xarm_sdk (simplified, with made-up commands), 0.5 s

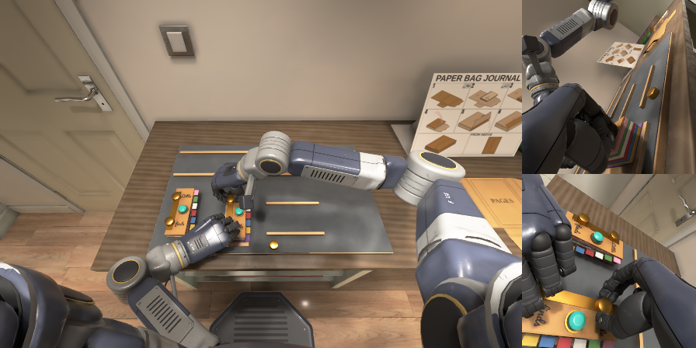R 400 87 957, 0 0 -100, 27 96 0, 19, tips 15 29 124, 24 62 126, 6 63 126, -10 40 66, -21 39 59. L 302 68 946, 53 -40 -74, -25 77 -59, 0, tips 21 -44 81, 17 -50 125, 6 -44 74, -10 -40 66, -22 -39 59. Base. Head 0 54. Camera 105 -1 1479, 59 0 -81, 0 -100 0
right.set_servo_cartesian([399.6, 87.4, 956.6, 179.9, 0.0, 164.5])
right.set_gripper_position(166)
right.move_thumb(15.0, 28.6, 124.3)
right.move_index(23.7, 62.1, 125.9)
right.move_middle(6.1, 62.7, 125.8)
right.move_ring(-9.9, 40.2, 66.0)
right.move_little(-21.5, 39.2, 59.4)
left.set_servo_cartesian([301.8, 67.8, 945.7, -141.5, 17.9, -148.2])
left.set_gripper_position(0)
left.move_thumb(21.2, -44.3, 80.5)
left.move_index(16.7, -50.5, 125.2)
left.move_middle(6.0, -43.6, 74.4)
left.move_ring(-10.1, -40.4, 66.2)
left.move_little(-22.5, -39.0, 59.3)
base.move(0.0, 0.0, 0.0)
head.move(0.0, 54.1)

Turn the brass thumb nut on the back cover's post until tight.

right.set_servo_cartesian([399.1, 88.0, 956.0, 179.8, 0.0, 123.9])
right.set_gripper_position(3)
right.move_thumb(19.1, 59.6, 112.2)
right.move_index(21.7, 48.0, 120.2)
right.move_middle(5.1, 47.2, 118.4)
right.move_ring(-9.8, 40.1, 60.6)
right.move_little(-20.0, 39.2, 55.1)
left.set_servo_cartesian([302.0, 68.3, 942.2, -141.8, 17.6, -148.3])
left.move_thumb(22.0, -44.2, 81.2)
left.move_index(16.8, -51.0, 124.7)
left.move_middle(5.8, -43.5, 74.2)
left.move_ring(-10.0, -40.2, 66.5)
left.move_little(-22.2, -38.3, 59.9)
base.move(0.1, 0.1, 0.0)
